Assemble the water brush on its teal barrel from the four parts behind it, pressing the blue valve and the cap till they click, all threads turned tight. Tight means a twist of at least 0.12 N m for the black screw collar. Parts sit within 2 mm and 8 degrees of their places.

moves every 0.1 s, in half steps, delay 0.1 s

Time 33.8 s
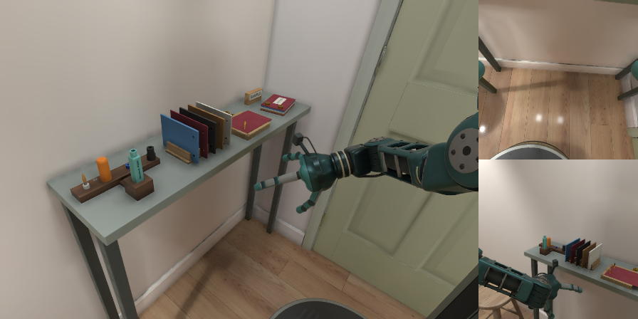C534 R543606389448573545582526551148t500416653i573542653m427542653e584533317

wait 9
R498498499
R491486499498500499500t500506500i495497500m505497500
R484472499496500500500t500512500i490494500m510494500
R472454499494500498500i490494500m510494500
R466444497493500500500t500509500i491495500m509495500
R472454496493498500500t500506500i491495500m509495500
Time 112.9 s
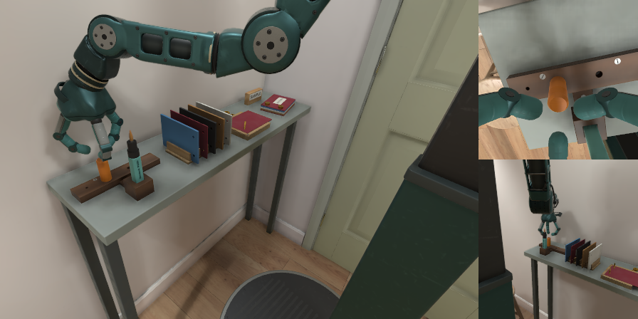C534 R436580374500600500598499517032t500475636i521512637m479512637e519517371

hold
hold
R500514500
R498530499
R498538499
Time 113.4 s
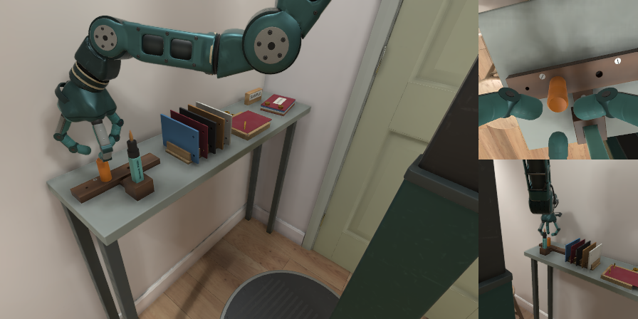C534 R436582374500600500598500517032t500475636i521512637m479512637e519517371

R500534500
R500526500
R500518500t500503500i497499500m503499500
R500510500t500506500i496497500m504497500
R500504500500498500500
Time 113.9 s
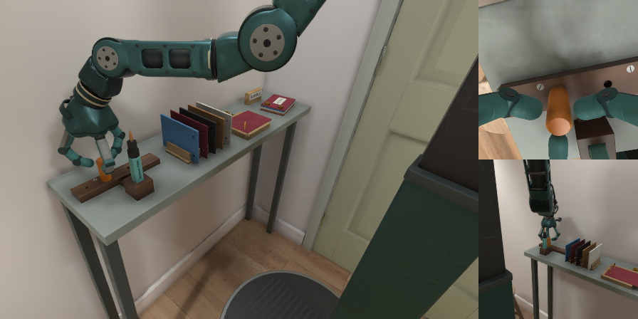C534 R436589374500600500598500517030t500477636i520512637m479512637e517516371

Rt500504500i496497500m505497500
Rt500503500i496497500m505497500
Rt500503500i496497500
Rt500499500i498499499m502499499
R502498501t500502497i495497495m505497495
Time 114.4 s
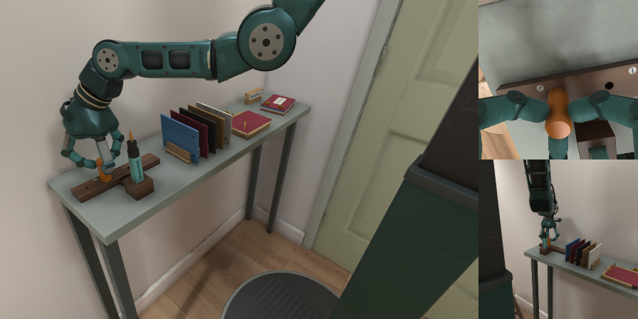C534 R436589374500600500598500518019t500482637i516509638m484509638e517516371

R502488501t500505495i491495492m509495492
R500472500t500507495i490494493m510494493
R498444499i491495494m509495494
R500416500
R500394500
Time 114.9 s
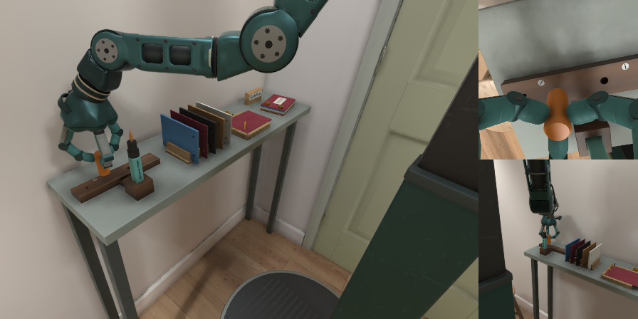C534 R436581374500600500598500518018t500482635i515509635m485508635e519517371

R503388499
R509386496
R523390493
R555416488
R583448482
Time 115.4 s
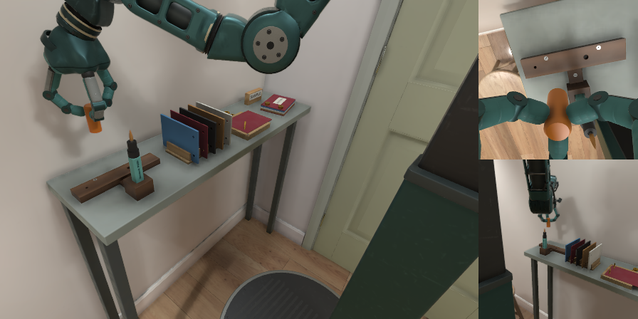C534 R439553373500600500598500518018t500482635i515509635m485508635e520518370

R587488482
R572516487
R543530492499498497500
R517528496
R501520498
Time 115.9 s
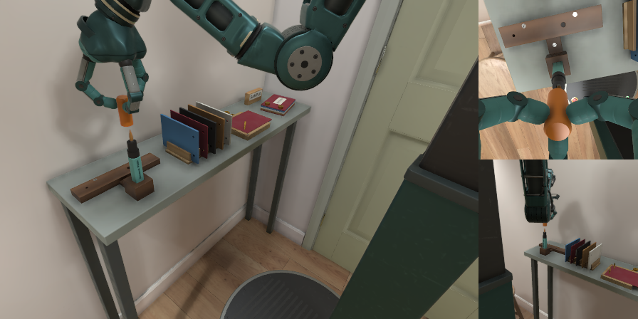C534 R456552369500600500598500519018t500482635i515509635m485508635e533523369

R498512499
hold
hold
hold
hold
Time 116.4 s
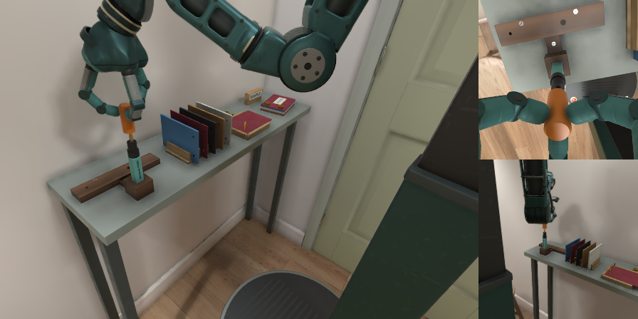C534 R456555369501600500598499519018t500482635i515509635m485508635e534523369

R500508500
R500516500
R503520499
R500518500i492494495m508494494
R500516500i492494495m508494494
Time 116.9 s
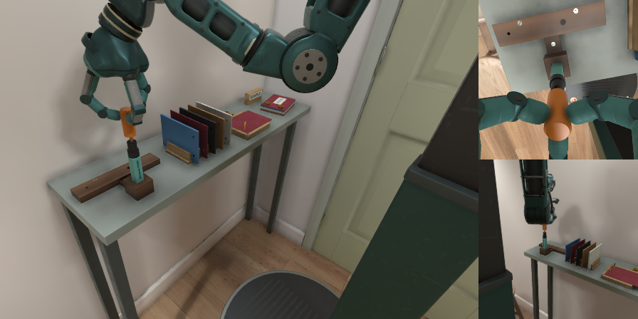C534 R456557369501600500598499519018t500482635i515509635m485508635e535523369

R500512500i492494494m508494494
R500510500t500505497i492494494m508494494
R500508500i492494494m508494494
R500508500i492494494m508493494
R500506500i492494494m508493494
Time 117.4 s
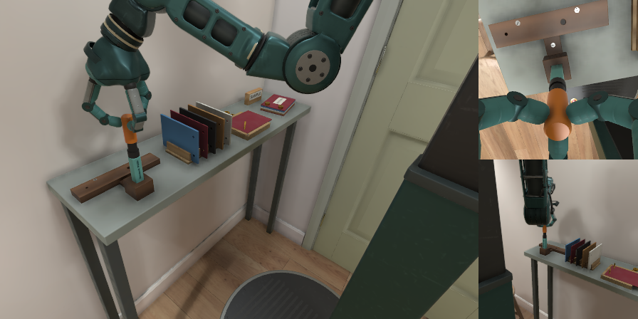C534 R456560369501600500598499519018t500482635i515509635m485508635e536523369

Ri492494494m508493494
R500502500i492494494m508493494
Ri492494494m508493494
Ri492494494m508493494
Rt500507496i490492493m511492492
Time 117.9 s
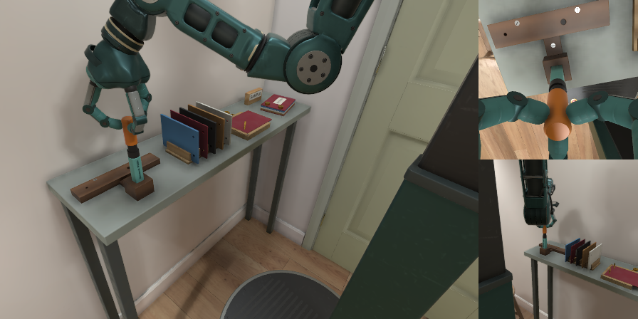C534 R456561369501600500598499519018t500482635i515509635m485508635e536523369

R500506500t500513491i482488485m518488484
R502514501t500517488i478486480m522485479
R502520501i478486479m522485479
R500520500i478485479m522485479
R500520500i478485479m522485479
R501520498i478485479m522485479
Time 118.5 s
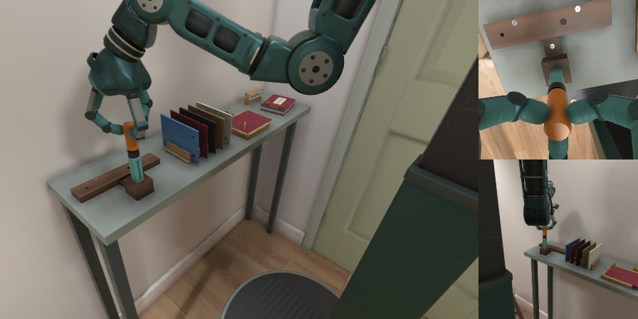C534 R456565369501600500598499519018t500482635i515509635m485508635e537524369

R504526500500500500500i478485480m522485479
R506532502i478485480m522485479
R504538500
R504540500
R506540502
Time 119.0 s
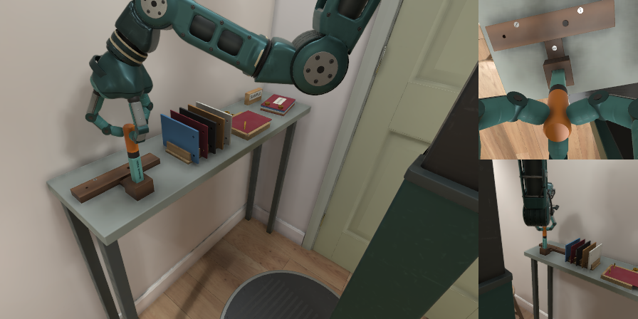C534 R456566369498600500598502519018t500482634i515509634m485509634e538524369

hold
hold
hold
hold
R506522502
R504510500
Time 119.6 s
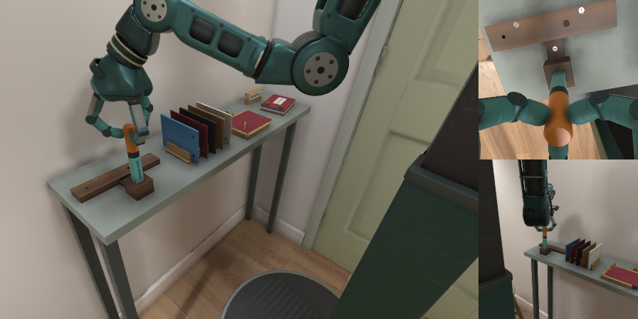C534 R456567369498600500598502519018t500483633i515509635m485509634e538524369

R502504501
R500498500
R502494501
R502492501i476486478
hold
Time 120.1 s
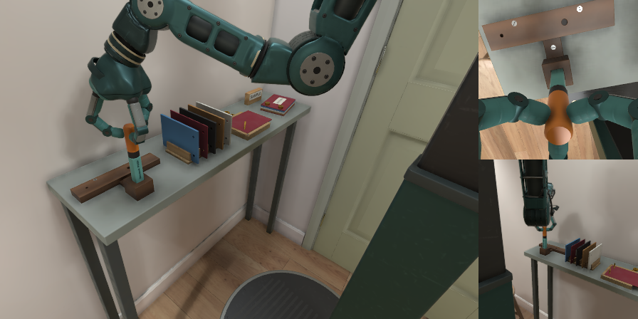C534 R456566369500600500598500519017t500483634i515509636m485509635e537524369

R500496500
hold
hold
R500504500
R500508500t500513492i481489484m519489485
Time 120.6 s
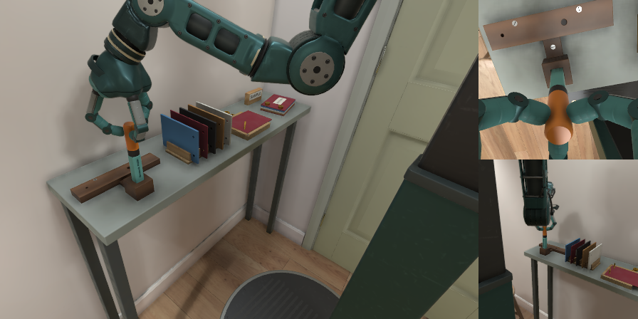C534 R456565369500600500598500519017t500483634i515509636m485509635e537524369

Rt500504498i493496496m507496496
Rt500499500i500500501m501500500
Rt500498500i501501500m499501500
Rt500498500i502501500m498501500
Rt500498500i502501500m498501500
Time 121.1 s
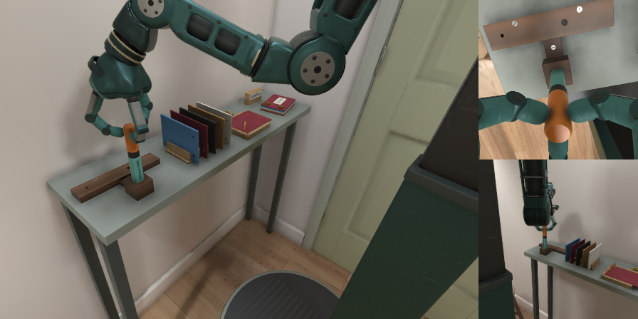C534 R456566369500600500598500519021t500481634i516509636m484509636e537524369

Rt500495501i505503500m495503500
Rt500494501i505503500m495503500
Rt500496502
hold
Rt500498501i502501500m498501501
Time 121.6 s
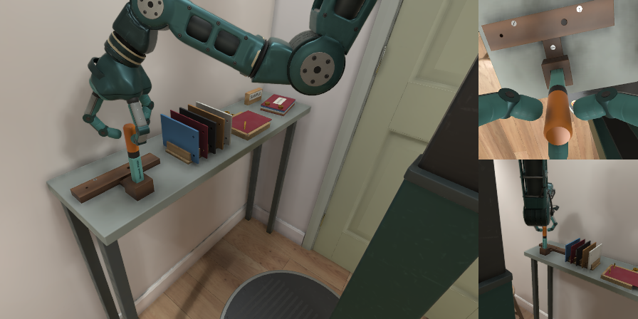C534 R456566369500600500598500519033t500475636i522512636m478512636e537524369

R500490500t500493501i506504500m494504501
R500478500t500492501i507504501m493504502
R500456500
R504444500501500503500t500497501i503502501
R513446499500500512500
R523460501499500521500
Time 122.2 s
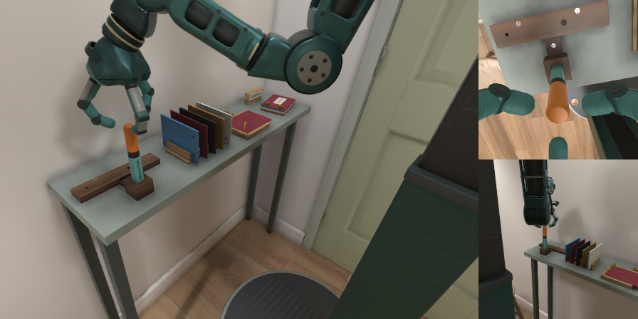C534 R457557369498600500598501519049t500467638i528516637m472516638e537524369

R532472502499500528500
R535478501500500531500
R529484499501500524500
R519490500499500516500
R507496500500500507500
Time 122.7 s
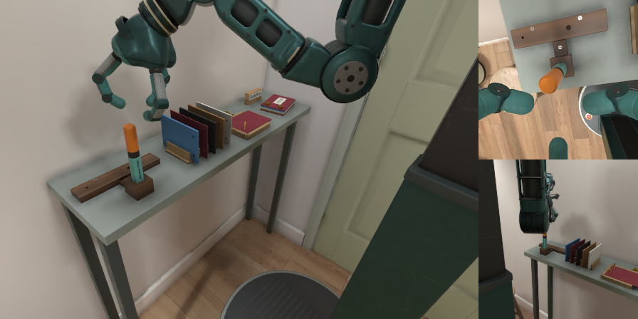C534 R463550369476597501595523519049t500467638i529516637m472516638e554526368

R500500500
hold
hold
hold
hold
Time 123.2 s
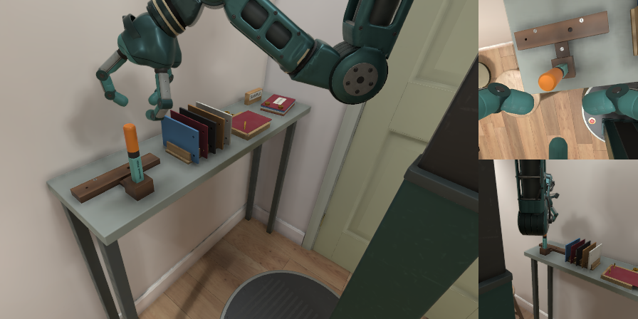C534 R464550368474597501595525519049t500467638i529516637m472516638e555526368

hold
hold
hold
hold
hold
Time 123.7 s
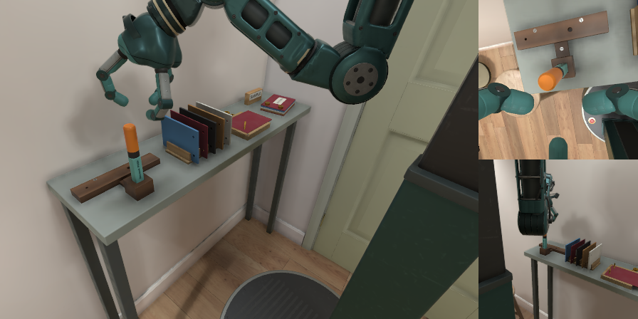C534 R464550368475597501595525519049t500467638i529516637m472516638e555526368

hold
hold
hold
hold
hold
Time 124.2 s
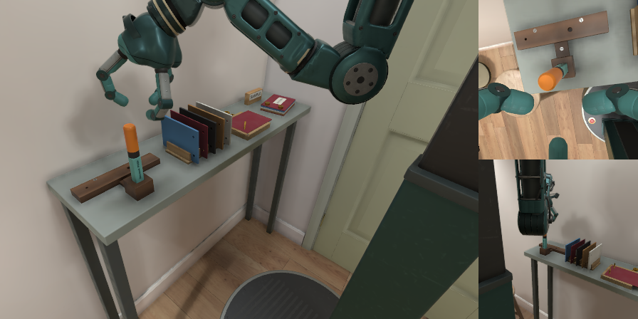C534 R464550368474597501595525519049t500467638i529516637m472516638e555526368

done
